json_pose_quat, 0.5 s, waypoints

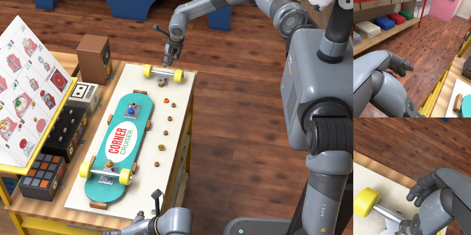R 528 -560 100, 27 37 -89, -17 -89 -42, 35, tips 17 21 124, 26 73 125, 6 73 124, -13 40 66. L 589 289 166, 38 -61 -69, -76 -63 14, 96, tips 17 13 122, 29 -106 123, 6 -107 125, -18 -107 121. Camera 410 936 1313, 3 -69 -72, -100 -6 1
{"right": {"position": [0.528, -0.560, 0.100], "rotation": [0.206, -0.965, 0.113, -0.117], "gripper": 0.035, "thumb": [0.017, 0.021, 0.124], "index": [0.026, 0.073, 0.125], "middle": [0.006, 0.073, 0.124], "ring": [-0.013, 0.040, 0.066]}, "left": {"position": [0.589, 0.289, 0.166], "rotation": [0.221, 0.844, -0.366, 0.324], "gripper": 0.096, "thumb": [0.017, 0.013, 0.122], "index": [0.029, -0.106, 0.123], "middle": [0.006, -0.107, 0.125], "ring": [-0.018, -0.107, 0.121]}}

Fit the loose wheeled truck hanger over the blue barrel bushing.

{"right": {"position": [0.541, -0.542, 0.060], "rotation": [0.206, -0.965, 0.113, -0.116], "index": [0.025, 0.073, 0.125]}, "left": {"position": [0.590, 0.289, 0.165]}}
